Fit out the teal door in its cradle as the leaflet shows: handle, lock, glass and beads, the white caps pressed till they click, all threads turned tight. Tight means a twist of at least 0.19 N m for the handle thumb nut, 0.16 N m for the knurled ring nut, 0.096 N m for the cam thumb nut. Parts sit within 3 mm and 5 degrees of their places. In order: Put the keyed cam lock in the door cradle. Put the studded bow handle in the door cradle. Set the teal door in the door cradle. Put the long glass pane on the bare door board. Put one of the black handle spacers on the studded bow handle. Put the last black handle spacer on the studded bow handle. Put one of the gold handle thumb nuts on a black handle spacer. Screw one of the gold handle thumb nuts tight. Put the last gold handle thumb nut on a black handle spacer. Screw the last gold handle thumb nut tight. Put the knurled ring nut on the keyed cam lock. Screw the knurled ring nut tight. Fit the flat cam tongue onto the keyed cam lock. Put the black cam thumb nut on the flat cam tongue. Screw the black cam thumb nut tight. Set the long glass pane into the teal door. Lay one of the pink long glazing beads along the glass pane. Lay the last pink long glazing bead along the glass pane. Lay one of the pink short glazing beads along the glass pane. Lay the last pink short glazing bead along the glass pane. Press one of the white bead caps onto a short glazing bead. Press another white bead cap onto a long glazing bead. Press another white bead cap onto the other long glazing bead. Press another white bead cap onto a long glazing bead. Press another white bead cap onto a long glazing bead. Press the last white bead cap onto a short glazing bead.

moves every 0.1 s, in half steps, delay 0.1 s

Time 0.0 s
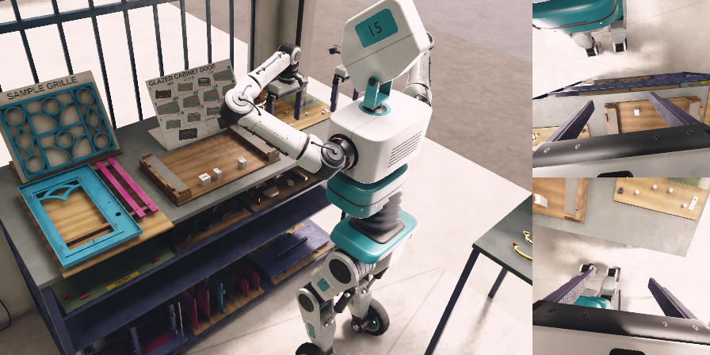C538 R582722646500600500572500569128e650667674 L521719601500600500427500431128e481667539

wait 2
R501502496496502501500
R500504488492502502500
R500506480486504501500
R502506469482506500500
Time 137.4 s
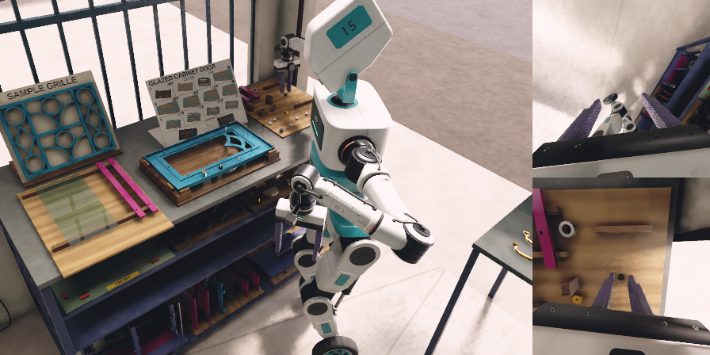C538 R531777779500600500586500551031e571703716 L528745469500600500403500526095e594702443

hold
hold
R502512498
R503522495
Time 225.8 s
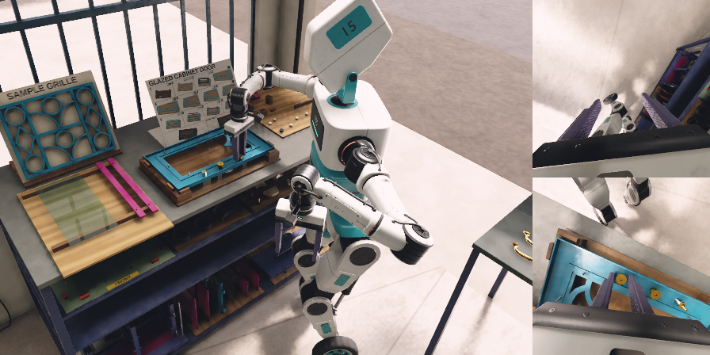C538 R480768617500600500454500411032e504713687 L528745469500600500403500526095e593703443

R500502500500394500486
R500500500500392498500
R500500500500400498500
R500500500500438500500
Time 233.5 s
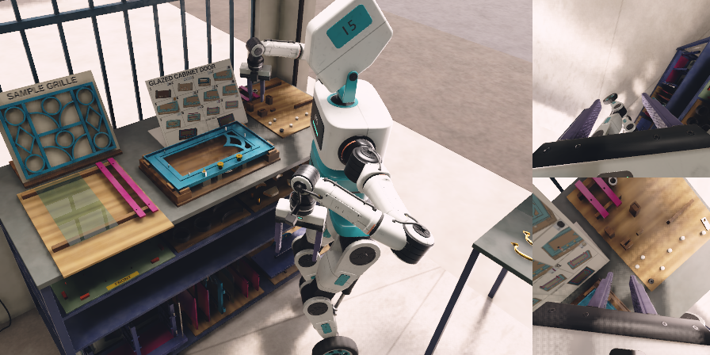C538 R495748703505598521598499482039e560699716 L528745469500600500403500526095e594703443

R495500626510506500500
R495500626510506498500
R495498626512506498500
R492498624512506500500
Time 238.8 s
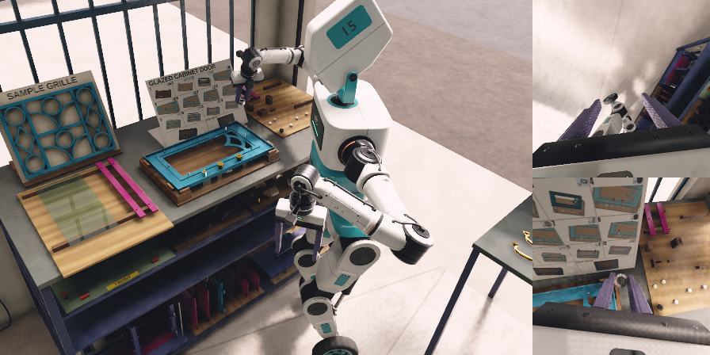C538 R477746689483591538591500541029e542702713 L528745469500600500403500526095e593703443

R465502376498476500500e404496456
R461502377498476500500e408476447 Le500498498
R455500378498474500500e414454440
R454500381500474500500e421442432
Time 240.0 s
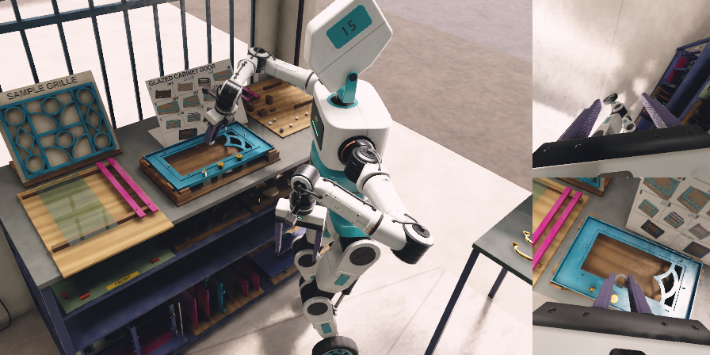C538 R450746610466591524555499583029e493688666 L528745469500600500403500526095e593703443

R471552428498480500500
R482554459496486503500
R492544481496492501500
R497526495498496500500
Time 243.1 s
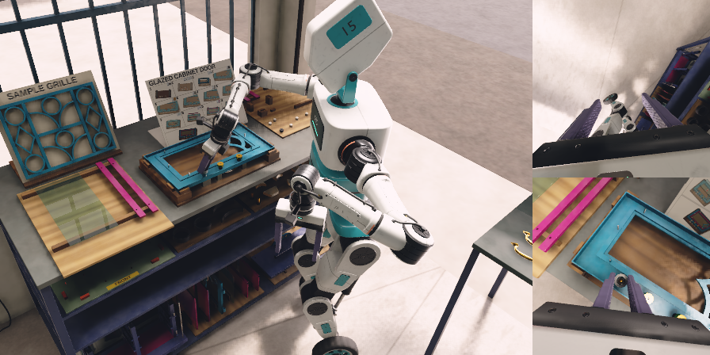C538 R447765591463591517542500591029e488698653 L528745469500600500403500526095e593703443

R500510500
R500510500
R500512500
R500510500
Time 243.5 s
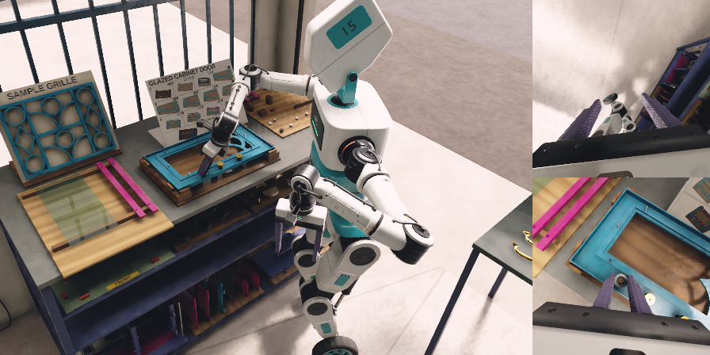C538 R447767591463591517542500591029e488699653 L528745469500600500403500526095e593703443

R500504500
hold
hold
R500500500
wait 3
R500500500500500500510
hold
hold
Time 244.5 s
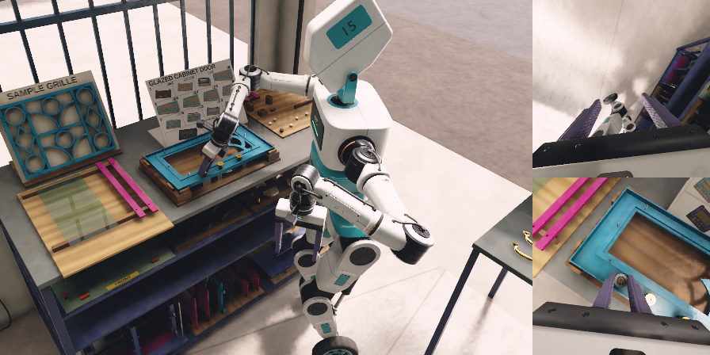C538 R447768591463591517542500591029e488699653 L528745469500600500403500526095e593703443

hold
R500496500500496500500
R500488498502486498500
R499482496504468497500
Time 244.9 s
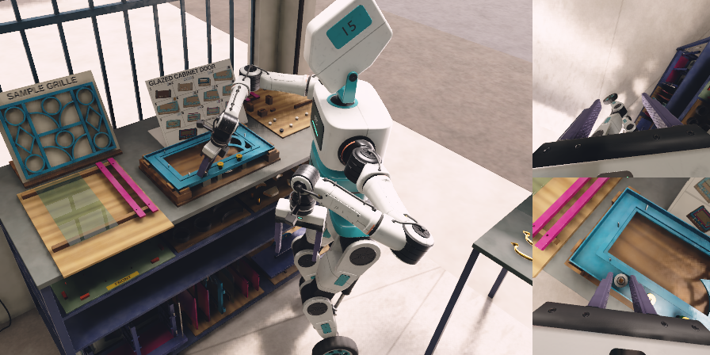C538 R447768591463591517541500591039e488699653 L528745469500600500403500526095e593703443

R499488496505446495500
R497494496505430493500
R499498494507422493500e513492544
R502498491507416493500
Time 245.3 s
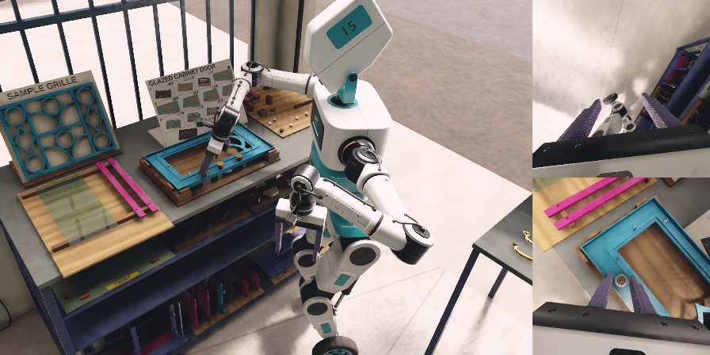C538 R446765590462592506505496600039e490698659 L528745469500600500403500526095e593703443

R503498493507414493500
R505500495508414490500
R505500495508414490500
R505498495507414493500e504502511
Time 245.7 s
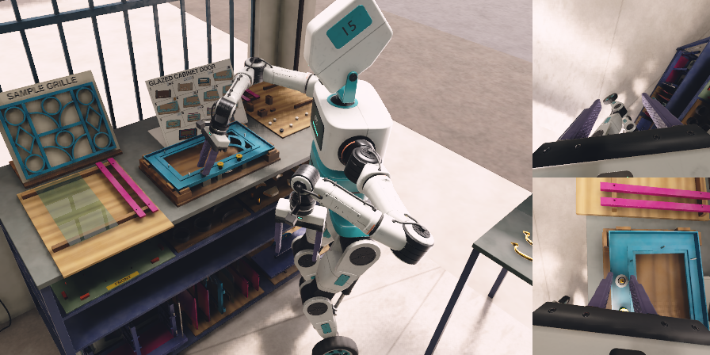C538 R447765589470595488444492583039e492698667 L528745469500600500403500526095e593703443

R505498497507414493500
R506498499507414493500
R506500499509414492500
R506498499509414494500
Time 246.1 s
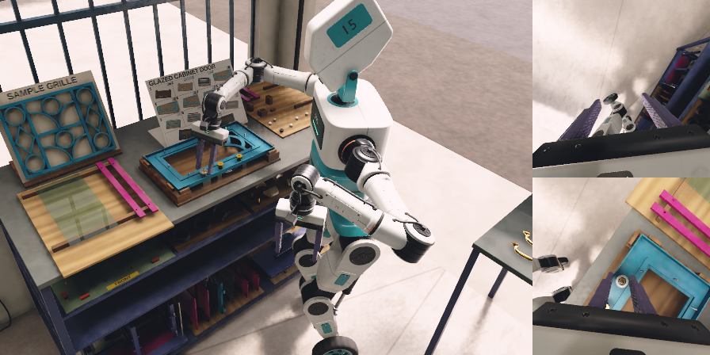C538 R448764588487597479405494532039e493699668 L528745469500600500403500526095e594702443

R508496500507414495500
R507498503505414497500e489496465 Le500500498
R503500504506414501500
R499500504505414505500
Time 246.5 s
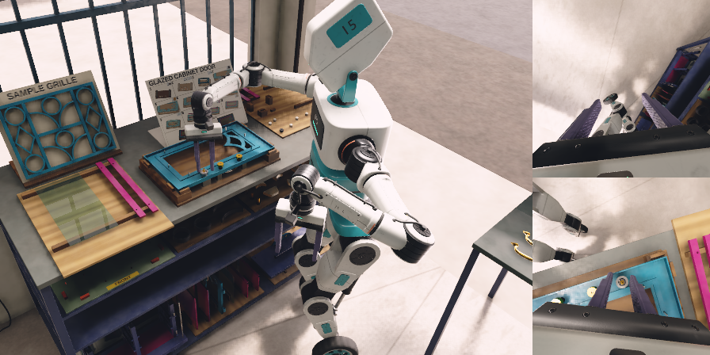C538 R450764588505598481405498468039e490700662 L528745469500600500403500526095e594702443

R499500504504414507500
R499502504504414509500
R496502503502414510500e496496482
R495502505502416510500
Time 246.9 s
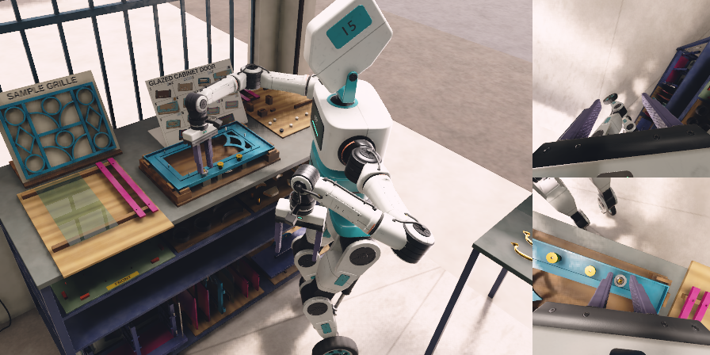C538 R450764589510599490445497417039e489700656 L528745469500600500403500526095e594702443

R497502505502416510500
R496502503502414510500e501494496
R496502503502414510500
R496500503502418510500
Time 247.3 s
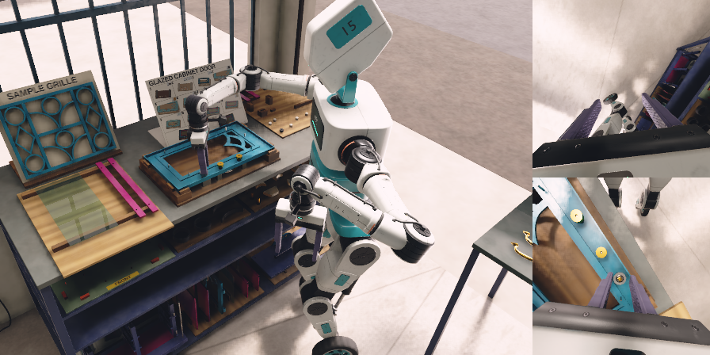C538 R449765590507600496506496400039e488699653 L528745469500600500403500526095e594702443

R496502503502428508500
R496506501501442506500
R498516500501462504500
R498520500500480502500
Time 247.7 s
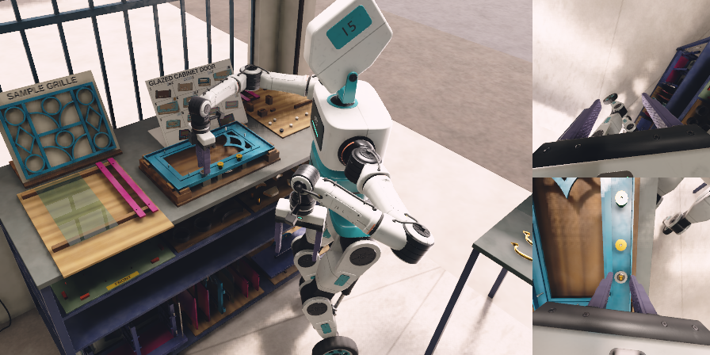C538 R448765590501600500557499418039e488699653 L528745469500600500403500526095e594703443

R500514500500492500500
R500504500e500496500
Re500492500
hold
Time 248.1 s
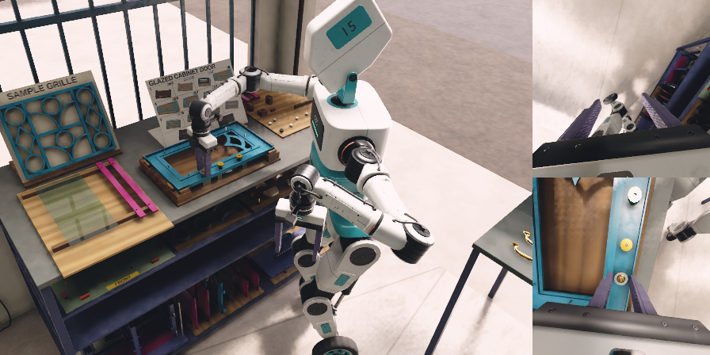C538 R448768590501600500565500424039e488700653 L528745469500600500403500526095e594702443

hold
R500498500500500500461
hold
R500500500
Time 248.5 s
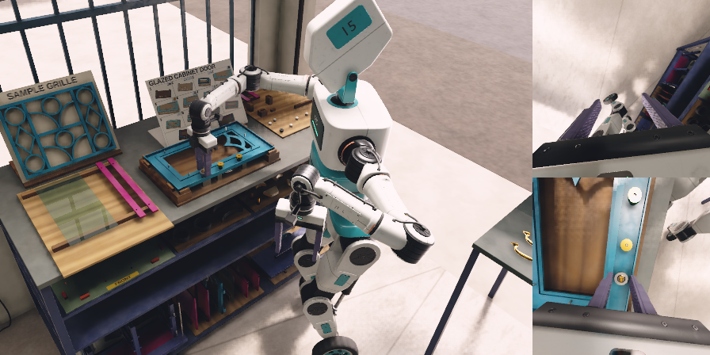C538 R448768591501600500565500424039e488700653 L528745469500600500403500526095e594702443

hold
hold
hold
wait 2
R500502500500514500500
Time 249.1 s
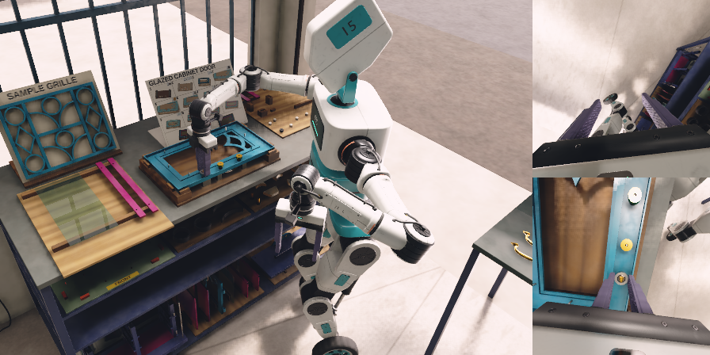C538 R448768591501600500565500424030e488700653 L528745469500600500403500526095e594702443

R500502500500550500500
R500502500500582502500
R500504500500592502500
R500504500500594500500
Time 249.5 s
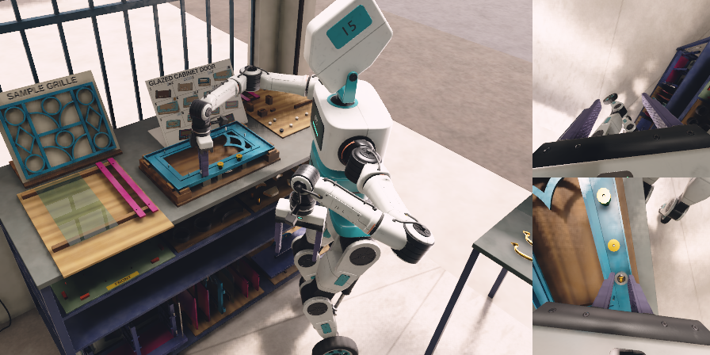C538 R448768590500600500527500404030e488700654 L528745469500600500403500526095e594702443

R498502500500594500500
R498502500500594500500
R500502500500594500500
R500504500500594500500
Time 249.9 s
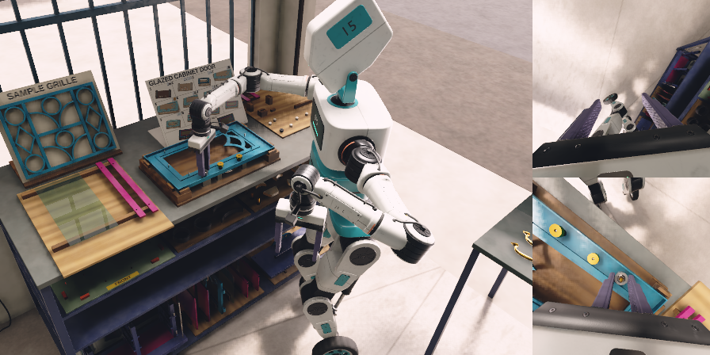C538 R448768590500600500458500409030e488701654 L528745469500600500403500526095e594702443

R500502500500592500500
R500502500502592500500
R500504500502594500500
R500502500500594500500
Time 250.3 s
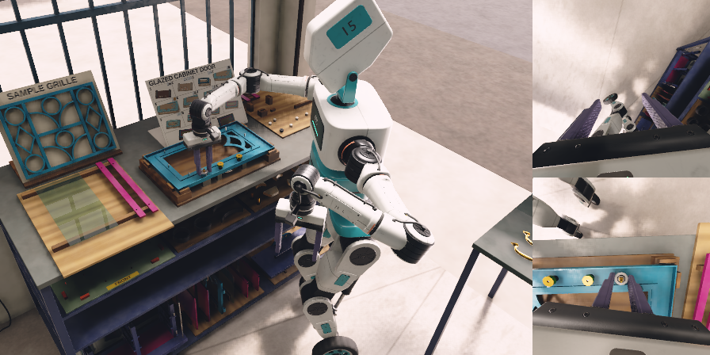C538 R448768590500600500409500458030e488703654 L528745469500600500403500526095e594702443

R500502500500594500500
R500504500500594500500
R500504500500594500500
R500504500500594500500
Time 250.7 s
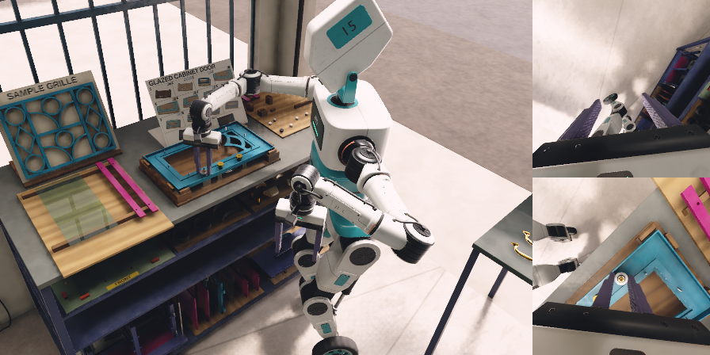C538 R448768590500600500404500528030e488704654 L528745469500600500403500526095e594702443

R500502500500594500500
R500502500500592500500
R500504500500592500500
R500502500500594500500
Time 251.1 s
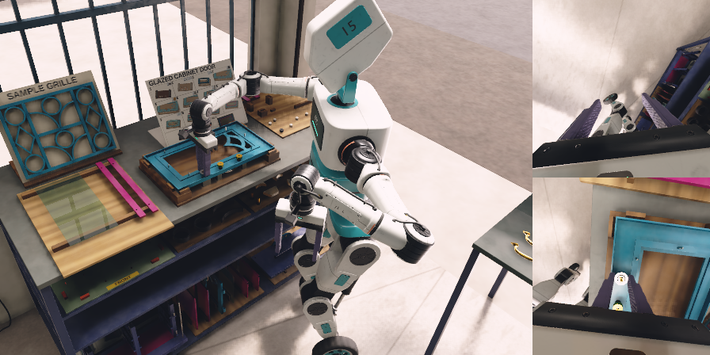C538 R448768590500600500444500583030e488705654 L528745469500600500403500526095e594702443

R500502500500594498500
R500502500500594498500
R500502500500594500500
R500504500500594500500
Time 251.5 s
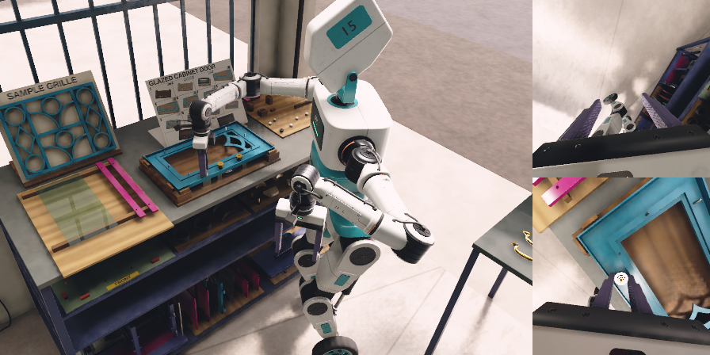C538 R448768590500600500512500599030e488707653 L528745469500600500403500526095e594702443

R500502500500594500500
R500502500500594500500
R500502500500592500500
R500502500500592500500
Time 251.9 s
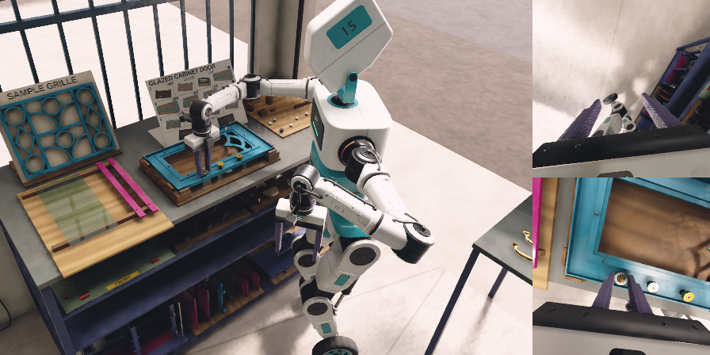C538 R448768590500600500574500567030e489709653 L528745469500600500403500526095e594702443

R500504500502594500500
R500502500502594500500
R500502500500594500500
R500502500500584500500
